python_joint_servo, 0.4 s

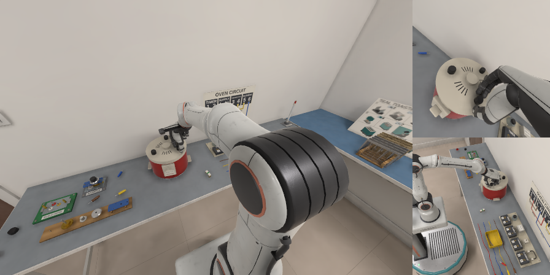R joints 0 -2 113 -1 39 -24, 608 45 175, -2 0 -100, 99 15 -2, 33, tips 21 39 176, 34 94 178, 9 94 178, -14 57 94, -30 56 84. Torso joints 384. Camera 21 123 682, 73 -30 -61, -38 -92 0
arm.servo_j([-0.006, -0.038, 1.973, -0.014, 0.684, -0.422])
arm.gripper.move(0.033)
arm.move_thumb(0.021, 0.039, 0.176)
arm.move_index(0.034, 0.094, 0.178)
arm.move_middle(0.009, 0.094, 0.178)
arm.move_ring(-0.014, 0.057, 0.094)
arm.move_little(-0.030, 0.056, 0.084)
torso.move(0.384)

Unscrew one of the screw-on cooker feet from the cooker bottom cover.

arm.servo_j([-0.124, -0.050, 1.986, -0.527, 0.724, 0.353])
